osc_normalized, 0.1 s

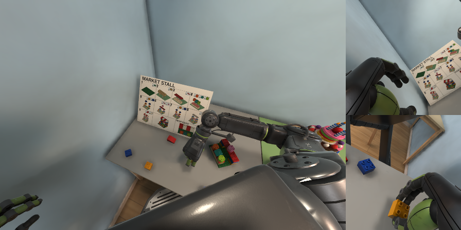R 237 -179 75, 0 1 -100, -60 80 0, 25, tips 15 26 124, 24 66 125, 6 67 125, -10 41 59, -21 41 54. L 198 303 271, 55 -54 -64, -45 46 -77, 42, tips 15 -18 124, 24 -76 126, 6 -75 125, -10 -40 66, -21 -39 59. Base. Head -19 51. Camera 92 -24 637, 60 -21 -77, -32 -95 0

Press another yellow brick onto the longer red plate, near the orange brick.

[0.022, -0.143, 0.038, -0.003, -0.009, -0.132, 0.79, 0.000, 0.000, 0.000, 0.000, 0.000, 0.000, 0.000, 0.000, 0.000, 0.000, 0.000, 0.000, 0.000, 0.000, 0.000, -0.001, -0.002, 0.001, 0.000, 0.000, 0.000, 0.11, 0.000, 0.000, 0.000, 0.000, 0.000, 0.000, 0.000, 0.000, 0.000, 0.000, 0.000, 0.000, 0.000, 0.000, 0.000, 0.000, 0.000, 0.000, 0.000, 0.000]
